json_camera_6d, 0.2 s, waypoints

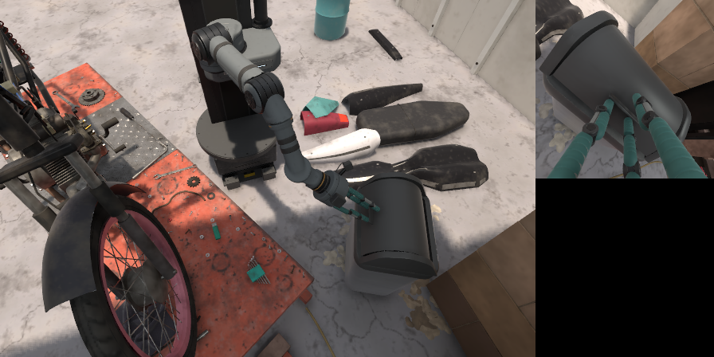R 330 106 977, 82 45 36, 54 -38 -75, 40. Base. Camera 1143, -4 -57 -82
{"arm": {"position": [0.330, 0.106, 0.977], "rotation": [0.195, -0.809, 0.554, 0.541, -0.383, -0.749], "gripper": 0.040}, "base": [0.000, 0.000, 0.000]}

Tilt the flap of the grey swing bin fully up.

{"arm": {"position": [0.328, 0.090, 0.956], "rotation": [0.191, -0.805, 0.562, 0.540, -0.392, -0.745], "gripper": 0.041}, "base": [-0.001, 0.000, 0.000]}
